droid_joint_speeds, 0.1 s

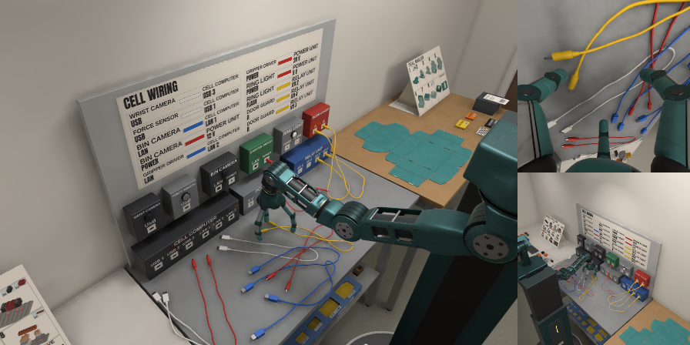R joints 85 56 50 -13 -86 -148, 130 -566 57, 13 24 -96, 46 85 27, 119, tips 0 -68 152, 59 34 153, -58 34 153. Torso joints 584. Base. Camera 810 1 976, -58 -54 -61, -69 72 1

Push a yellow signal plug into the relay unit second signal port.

[-0.01, -0.03, -0.16, -0.01, 0.19, 0.05, 0.19, 0.000, 0.000, 0.000, 0.000, 0.000, 0.000, 0.000, 0.000, 0.000, 0.000, 0.000, 0.000, 0.00]
